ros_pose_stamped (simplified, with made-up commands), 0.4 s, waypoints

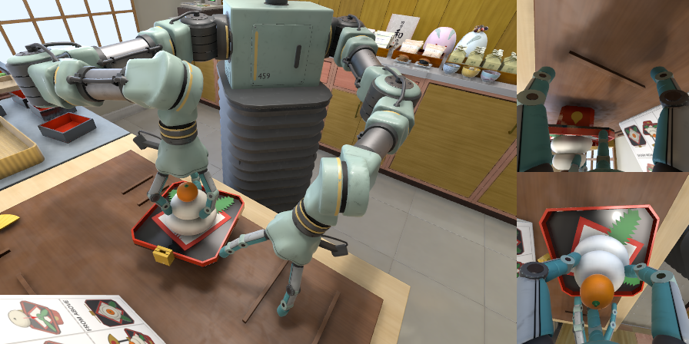R 435 -276 132, 2 -2 -100, -46 89 -3, 71, tips 0 -44 146, 20 31 143, -49 4 144. L 570 -142 63, -11 -37 -92, 97 17 -19, 142, tips 0 82 147, 71 -41 147, -73 -41 146. Base. Camera 825 -236 515, -75 20 -63, 22 97 5
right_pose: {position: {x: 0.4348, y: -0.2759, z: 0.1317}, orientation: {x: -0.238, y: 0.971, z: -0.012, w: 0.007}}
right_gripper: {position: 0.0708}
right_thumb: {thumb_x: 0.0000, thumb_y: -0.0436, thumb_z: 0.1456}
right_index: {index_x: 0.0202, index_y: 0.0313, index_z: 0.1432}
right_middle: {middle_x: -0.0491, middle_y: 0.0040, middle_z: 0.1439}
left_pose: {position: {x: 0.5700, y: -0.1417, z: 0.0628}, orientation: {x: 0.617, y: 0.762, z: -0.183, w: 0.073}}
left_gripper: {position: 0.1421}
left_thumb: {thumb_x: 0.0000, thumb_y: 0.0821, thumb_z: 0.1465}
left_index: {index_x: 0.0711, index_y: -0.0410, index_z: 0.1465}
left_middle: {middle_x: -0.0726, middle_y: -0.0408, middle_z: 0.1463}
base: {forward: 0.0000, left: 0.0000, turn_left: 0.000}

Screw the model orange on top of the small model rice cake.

right_pose: {position: {x: 0.4357, y: -0.2720, z: 0.1337}, orientation: {x: -0.154, y: 0.988, z: 0.001, w: 0.001}}
right_gripper: {position: 0.0725}
right_thumb: {thumb_x: 0.0000, thumb_y: -0.0462, thumb_z: 0.1457}
right_index: {index_x: 0.0215, index_y: 0.0325, index_z: 0.1436}
right_middle: {middle_x: -0.0503, middle_y: 0.0048, middle_z: 0.1440}
left_pose: {position: {x: 0.5676, y: -0.1432, z: 0.0608}, orientation: {x: 0.620, y: 0.761, z: -0.179, w: 0.067}}
left_thumb: {thumb_x: 0.0000, thumb_y: 0.0820, thumb_z: 0.1466}
left_middle: {middle_x: -0.0940, middle_y: -0.0517, middle_z: 0.1318}
base: {forward: 0.0000, left: -0.0001, turn_left: -0.001}
